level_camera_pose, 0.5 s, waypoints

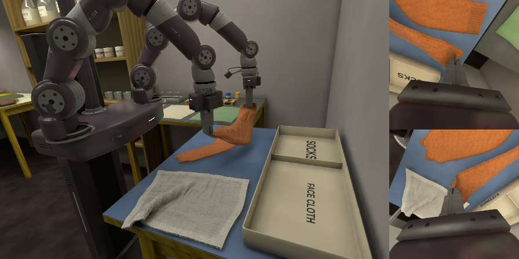R 20 253 658, 0 100 0, 90 0 44, 2. L 215 253 930, 0 100 0, 17 0 99, 3. Base. Camera 1188, -3 35 94, 100 9 0
R505563415500600500590500544002 L554563483500600500517500599003 B500500500

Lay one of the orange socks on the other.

R487579427500600500590501544000 L536579497500600500514500599003
